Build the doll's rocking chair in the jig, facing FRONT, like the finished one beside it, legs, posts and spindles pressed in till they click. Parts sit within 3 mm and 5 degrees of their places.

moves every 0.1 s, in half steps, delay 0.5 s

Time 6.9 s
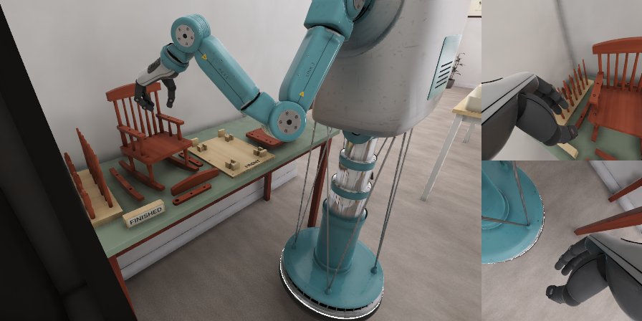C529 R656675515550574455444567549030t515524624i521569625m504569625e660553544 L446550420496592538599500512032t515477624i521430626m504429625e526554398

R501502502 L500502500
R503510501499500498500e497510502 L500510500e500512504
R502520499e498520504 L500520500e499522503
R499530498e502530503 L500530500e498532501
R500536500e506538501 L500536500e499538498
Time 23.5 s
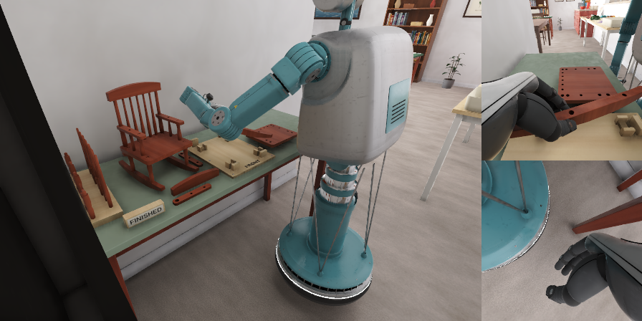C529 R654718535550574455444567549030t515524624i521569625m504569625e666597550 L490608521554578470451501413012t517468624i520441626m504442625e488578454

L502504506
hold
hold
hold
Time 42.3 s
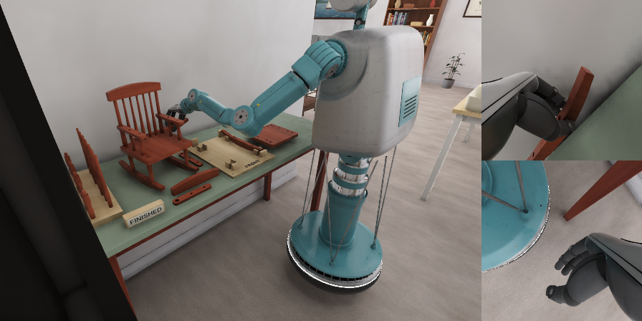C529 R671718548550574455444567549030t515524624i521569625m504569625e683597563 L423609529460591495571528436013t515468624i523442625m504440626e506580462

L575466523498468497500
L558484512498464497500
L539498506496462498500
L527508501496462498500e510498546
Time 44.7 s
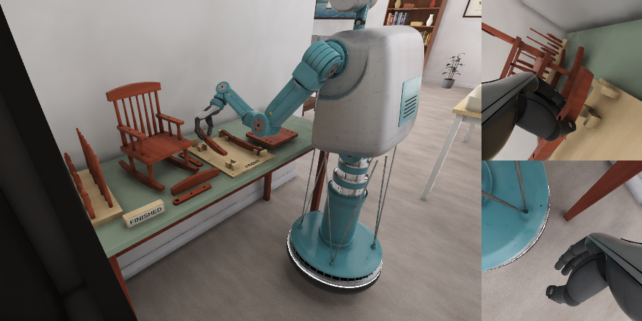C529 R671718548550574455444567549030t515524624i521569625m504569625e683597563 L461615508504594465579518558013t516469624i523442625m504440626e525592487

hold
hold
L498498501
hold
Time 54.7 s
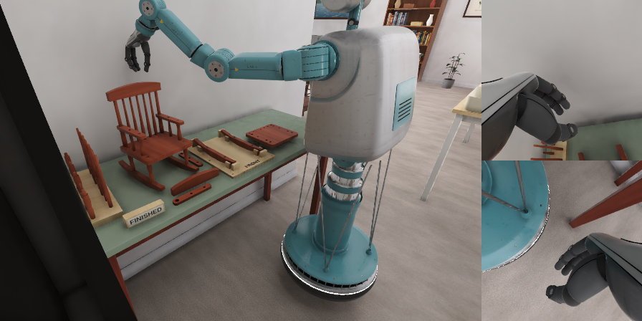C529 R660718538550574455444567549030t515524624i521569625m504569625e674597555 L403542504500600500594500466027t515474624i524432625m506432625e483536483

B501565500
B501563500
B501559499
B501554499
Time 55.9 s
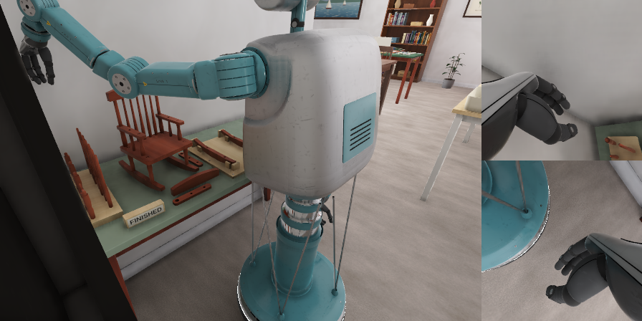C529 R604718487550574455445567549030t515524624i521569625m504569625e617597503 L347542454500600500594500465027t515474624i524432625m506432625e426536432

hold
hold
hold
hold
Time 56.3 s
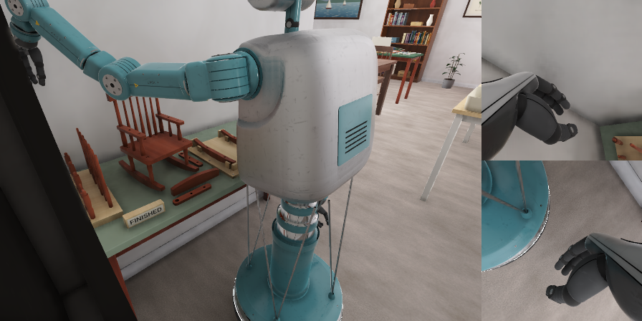C529 R601718484550574455445567549030t515524624i521569625m504569625e613597499 L344542451500600500594500465027t515474624i524432625m506432625e421536428

Le505496516
Le512490533
Le516484540
Le515482538
Le517478537
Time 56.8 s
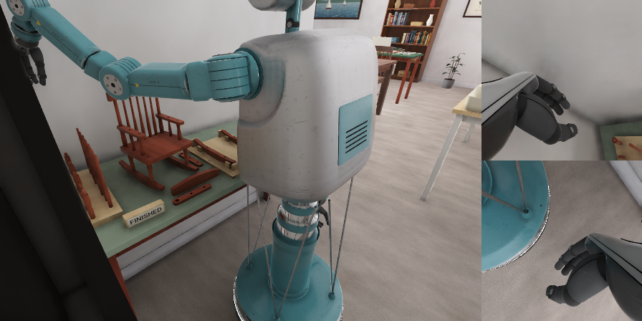C529 R601718485550574455445567549030t515524624i521569625m504569625e613597499 L344542451500600500594500465027t515474624i524432625m506432625e422536428

Le517476534
L501498502e518472531
Le518470529
Le517466527
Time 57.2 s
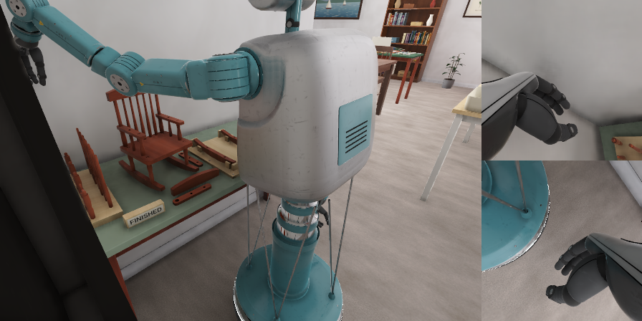C529 R601718485550574455445567549030t515524624i521569625m504569625e613597499 L344542451500600500594500465027t515474624i524432625m506432625e424534433

Le512470518
hold
hold
hold
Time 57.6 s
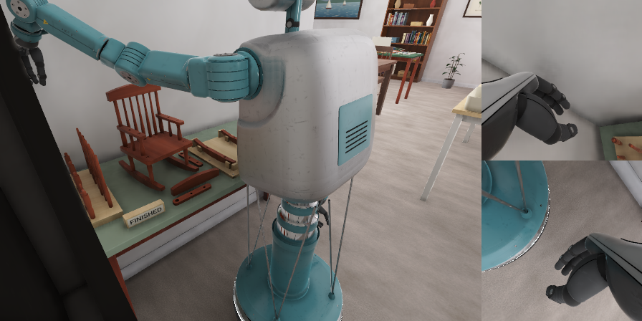C529 R601718485550574455445567549030t515524624i521569625m504569625e613597499 L344542451500600500594500465027t515474624i524432625m506432625e427529441

hold
L500526500
L500556500
L501582502
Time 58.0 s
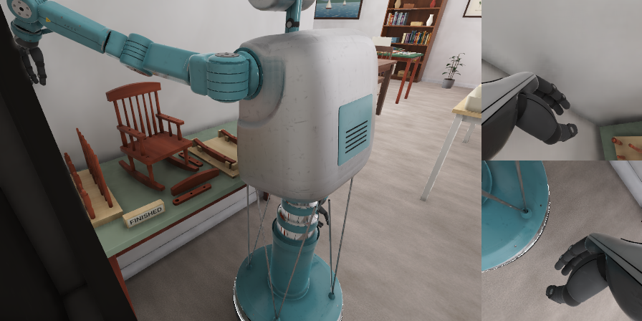C529 R601718484550574455445567549030t515524624i521569625m504569625e613597499 L344542451500600500594500465027t515474624i524432625m506432625e430524444

L501594502
L503600501
L502600499
L503600501e516556506
L502602499e517552504
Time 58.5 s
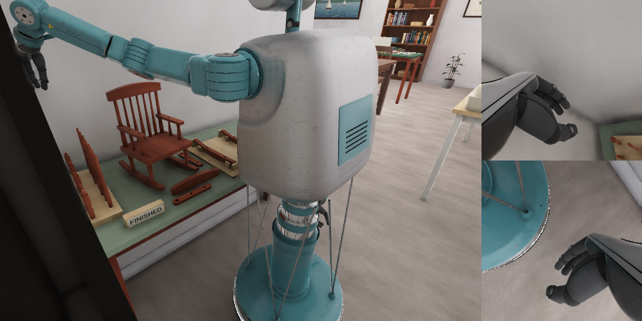C529 R601718485550574455445567549030t515524624i521569625m504569625e613597499 L344547451500600500594500466027t515474624i524432625m506432625e430528446

L503600501
L503596501
L502578499
L500558500
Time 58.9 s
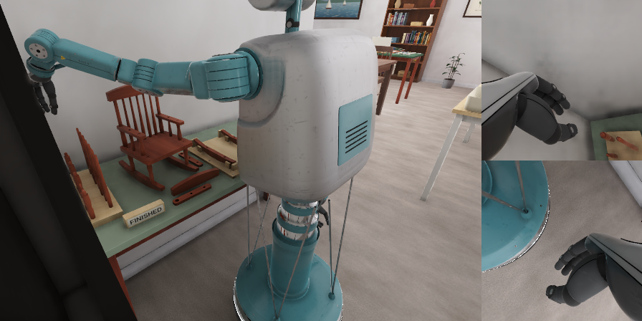C529 R601718484550574455445567549030t515524624i521569625m504569625e613597499 L344568451500600500594500465027t515474624i524432625m506432625e433541448

L500532500
hold
hold
hold
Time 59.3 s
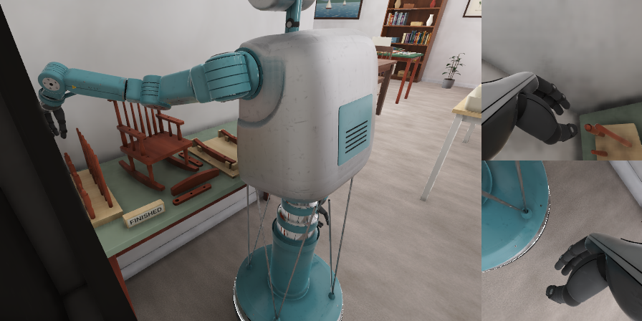C529 R601718484550574455445567549030t515524624i521569625m504569625e613597499 L345589451501600500594499466027t515474624i524432625m506432625e436552448

hold
hold
L501498502
hold
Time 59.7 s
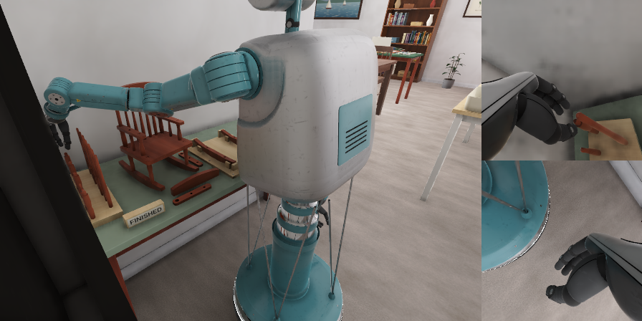C529 R601718485550574455445567549030t515524624i521569625m504569625e613597499 L345597451500600500594500466027t515474624i524432625m506432625e437556447

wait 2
L499518498501502502500
L499538498
L499548498
L499546498
L502546499
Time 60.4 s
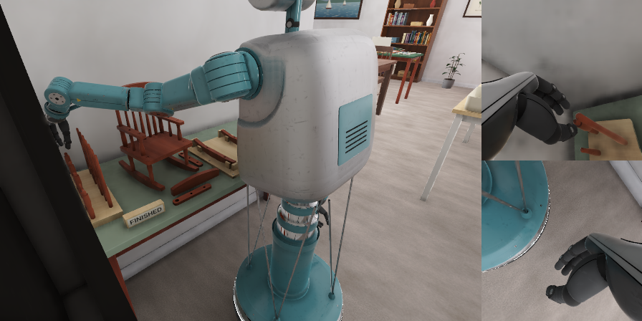C529 R601718485550574455445567549030t515524624i521569625m504569625e613597499 L345596451500600500594500466027t515474624i524432625m506432625e437556447

L500540500
L500526500
hold
hold
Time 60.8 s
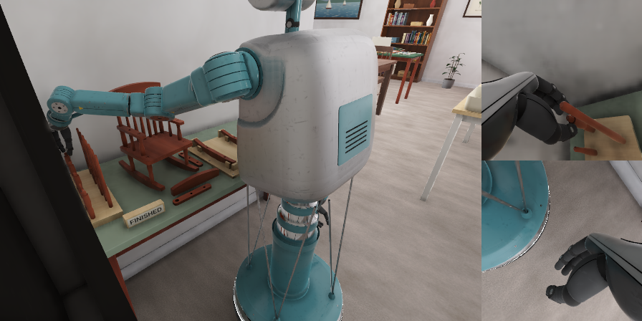C529 R601718485550574455445567549030t515524624i521569625m504569625e613597499 L345604451500600500594500465027t515474624i524432625m506432625e438559446

L501500502t500497500i500502500m500503500
Lt500495500i500504500m500505500
Lt500495500i500504500m500505500
Lt500496500i500505500m500505500
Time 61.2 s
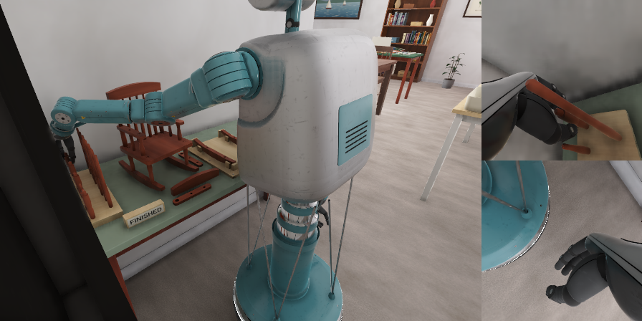C529 R601718484550574455445567549030t515524624i521569625m504569625e613597499 L345611451500600500594500465027t515474624i524432625m506432625e438562444

Lt500496500i500504500m500505500
Lt500496500i500505500m500505500
Lt500496500i500505500m500505500
Lt500499500i500501500m500501500
Lt500495498i500501499m500502498
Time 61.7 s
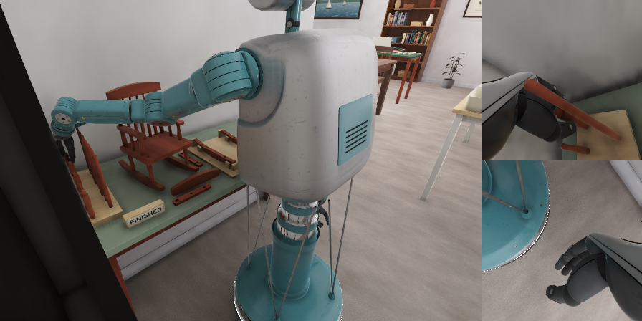C529 R601718485550574455445567549030t515524624i521569625m504569625e613597499 L345611451500600500594500465018t515470624i524436625m506437625e438563444

Lt501491497i499502499m500503498
Lt501490497i499504499m500504498
Lt500492498
Lt500494499m500503499
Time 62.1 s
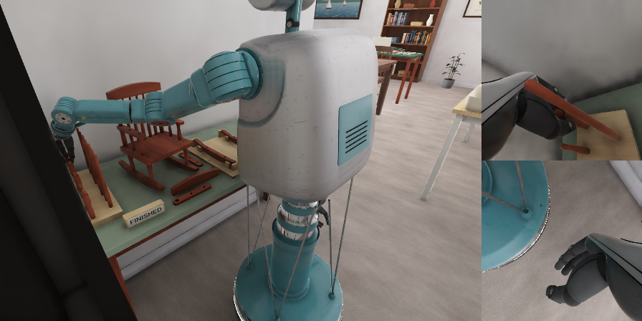C529 R601718485550574455445567549030t515524624i521569625m504569625e613597499 L345611451500600500594501465011t515468625i524440626m506442626e438563444

hold
Lt500494498
hold
L500490500
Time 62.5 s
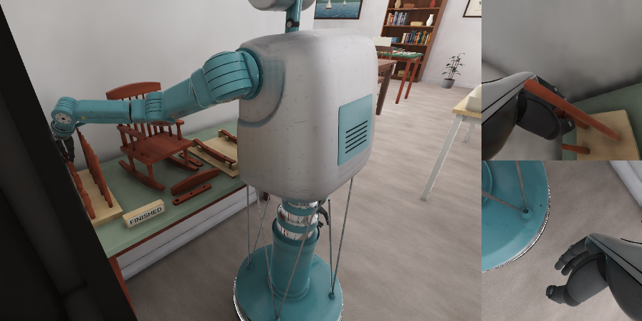C529 R601718485550574455445567549030t515524624i521569625m504569625e613597499 L345611451500600500594500465010t516466624i524440626m507442625e438563444

L500472500e498484511
L500450500
L500432500
L500426500
L500430500
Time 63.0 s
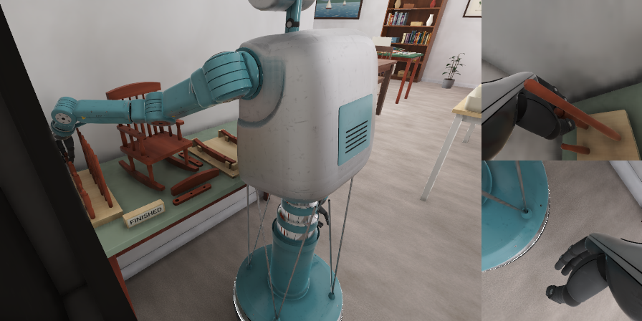C529 R601718485550574455445567549030t515524624i521569625m504569625e613597499 L345611451500600500594500465010t516466624i524440626m507442625e438563444

L500448500
hold
L499496498
hold
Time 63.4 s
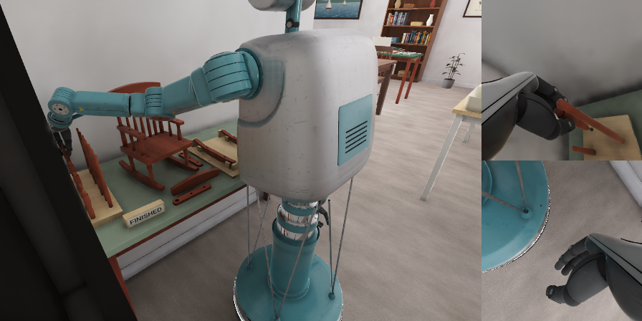C529 R601718485550574455445567549030t515524624i521569625m504569625e613597499 L345601451499600500594501465010t516466624i524440626m507442625e438558446

hold
L500498500
R498490501e497490507 L502488499e501498490
R497476502e496474512 L502470499e501492476
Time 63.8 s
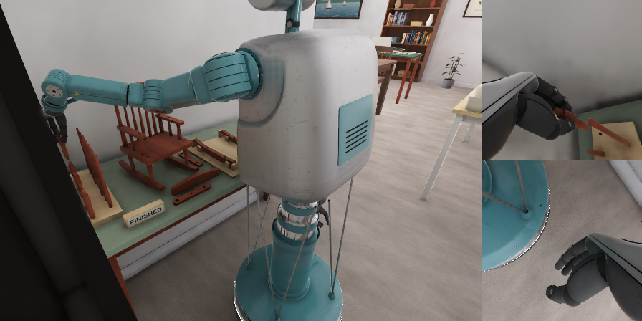C529 R601718485550574455445567549030t515524624i521569625m504569625e613597499 L345591451499600500594501465010t516466624i524440626m507442625e437554448

R498460504501500502500e500460514 L501454497e500482467
R498448501e506452517 L502446499e498474463
R500450500e506452513 L500450500e498468468
R502456499e500456507 L500458500e500466471
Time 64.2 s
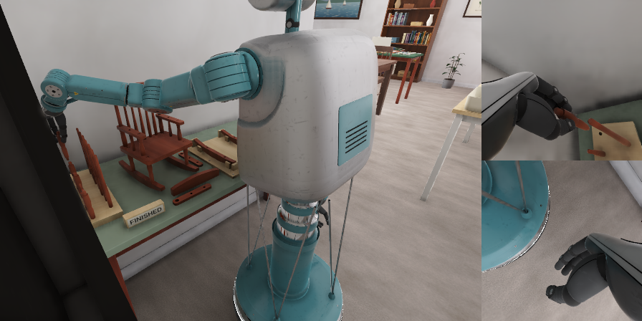C529 R601717484550574455445567549030t515524624i521569625m504569625e613597499 L345590451500600500594500465010t516466624i524440626m507442625e436554448

R501458497e496458505 L500462500e500466471
R502458499e494458506 L500462500e499464469
R502464499499500498500e488462503 L500470500e498466468
R502478499e480474499 L497484499e498476468
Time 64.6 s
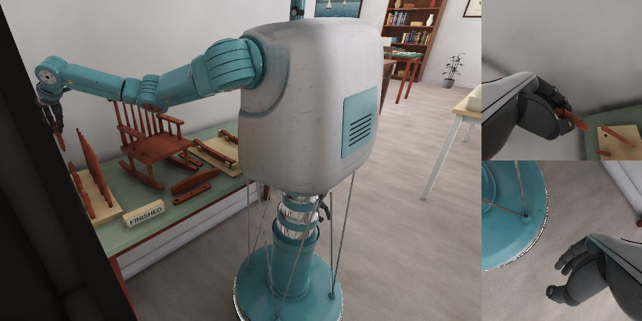C529 R600708485549575456444566550030t515524624i521569625m504569625e614589502 L345580451499600500594501465010t516466624i524440626m507442625e436550442

L498498501e499492479
Le500502493
hold
L500496500
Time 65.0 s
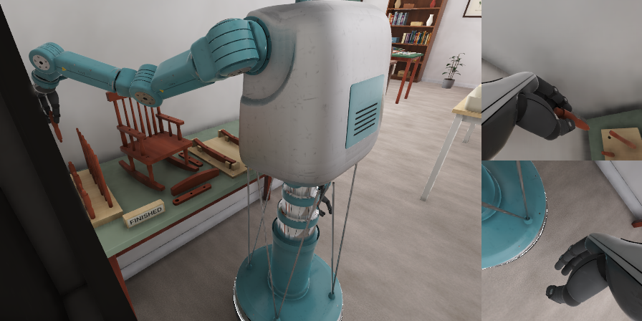C529 R601699485549575455444566550030t515524624i521569625m504569625e613580504 L345572451500600500594500465010t516466624i524440626m507442625e436543435

R502500499
B498499500
L500500500 B489499501
B475498501
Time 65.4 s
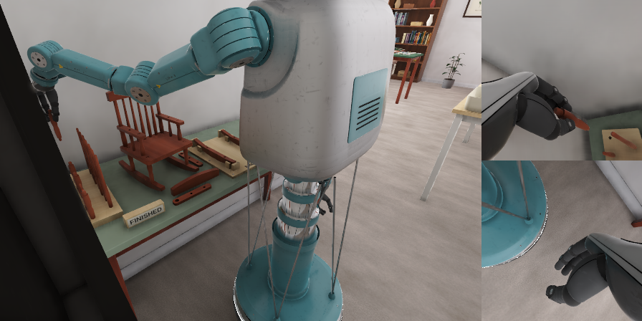C529 R601698484549574455444567549030t515524624i521569625m504569625e611577503 L345571451500600500594500465010t516466624i524440626m507442625e436540431

B464498501
B463498502
B473498501
B489499500
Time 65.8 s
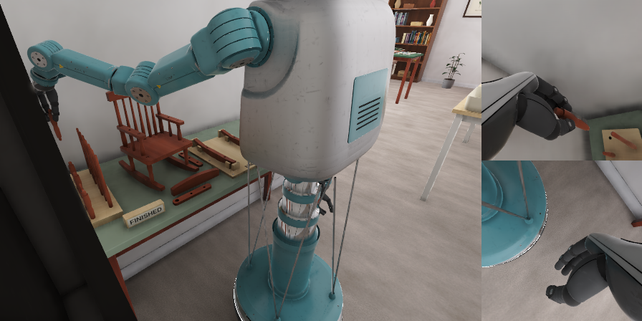C529 R602698484550574455445567549030t515524624i521569625m504569625e611577503 L345571451500600500594500465010t516466624i524440626m507442625e436540431

hold
hold
hold
hold
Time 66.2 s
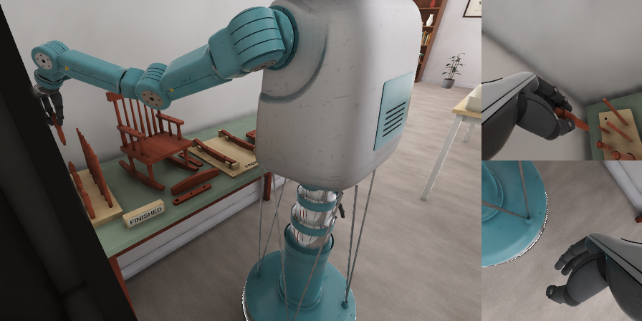C529 R612698474550575456444567549030t515524624i521569625m504569625e621577494 L357570439499600501594501465010t516466624i524440626m507442625e446540421

hold
hold
hold
L503496498
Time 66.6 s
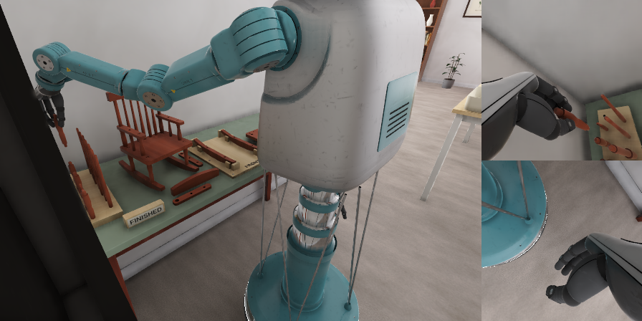C529 R613698474550574455444567549030t515524624i521569625m504569625e623577492 L357571439500600500594500465010t516466624i524440626m507442625e448540419

L518476488
L536452479500502500500
L557432475e521526510
L572424479500504500500t501493498i499505498e520528506
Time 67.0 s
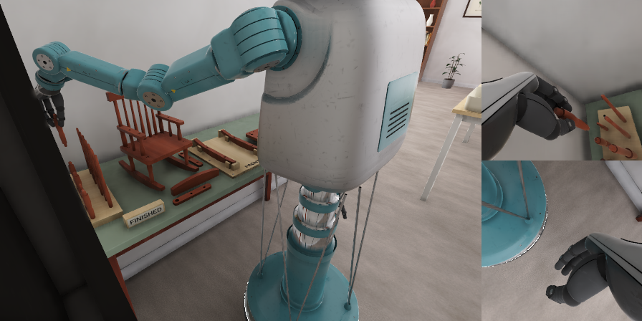C529 R613698474550574455444567549030t515524624i521569625m504569625e623577493 L357571439500600500594501465010t516466624i524440626m507442625e448540419

L587430494500504500500t501492498m499504499
L594438508500504500500t501491498
L598448527499506498500i499505498
L599458538499506498500
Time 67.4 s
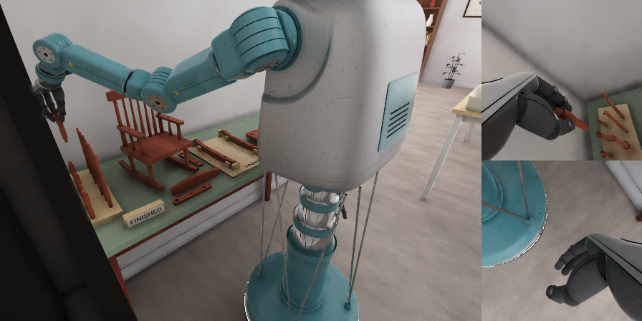C529 R613698474550574455444567549030t515524624i521569625m504569625e623577492 L362564436499600500593501464010t516466624i524440626m507442625e450542421

L598470548499506498500
L598478556501506497500e536522519
L597484561501506497500e542522521
L595488562500508500500e564508547
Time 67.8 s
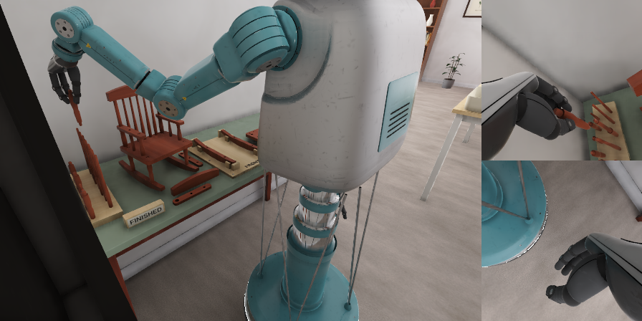C529 R613698474550574455444567549030t515524624i521569625m504569625e623577492 L380550435497600501592503462009t516466624i524440625m506442625e456548424

L596490567500510500500e582498564
L597494568500512500500e585500557
L592502569501514502500e578510535
L588510569501516502500e567520516
